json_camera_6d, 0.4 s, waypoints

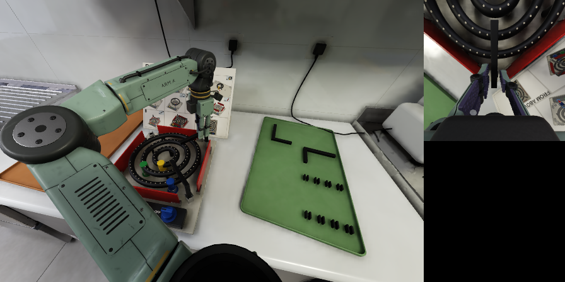R -40 -38 606, -3 74 67, -56 -57 60, 22. Base. Head 11 43. Camera 488, 0 -73 -68
{"arm": {"position": [-0.040, -0.038, 0.606], "rotation": [-0.827, 0.359, -0.432, -0.561, -0.567, 0.604], "gripper": 0.022}, "base": [0.000, 0.000, 0.000], "head": [0.198, 0.750]}

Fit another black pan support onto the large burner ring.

{"arm": {"position": [-0.030, -0.056, 0.589], "rotation": [-0.826, 0.363, -0.431, -0.563, -0.571, 0.598], "gripper": 0.025}, "base": [0.000, 0.000, 0.000], "head": [0.196, 0.750]}
